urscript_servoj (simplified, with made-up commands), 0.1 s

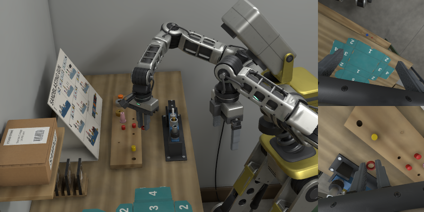R joints 112 40 -109 97 -74 83 17, 464 -179 116, 1 0 -100, 59 -80 0, 19. L joints 147 52 -107 96 128 -115 47, 350 270 355, 0 0 -100, 0 100 0, 110. Torso joints 375. Camera 891 1368 1244, -25 -80 -55, -95 32 -3
right: servoj([1.9488, 0.6926, -1.9025, 1.6890, -1.2978, 1.4547, 0.2956])
right: rq_move(211)
left: servoj([2.5679, 0.9095, -1.8736, 1.6672, 2.2348, -2.0033, 0.8135])
left: rq_move(0)
set_torso([0.375])

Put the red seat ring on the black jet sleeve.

right: servoj([2.0141, 0.7974, -1.8728, 1.9225, -1.2694, 1.4932, 0.0623])
right: rq_move(223)
left: servoj([2.5680, 0.9083, -1.8736, 1.6654, 2.2343, -2.0038, 0.8127])
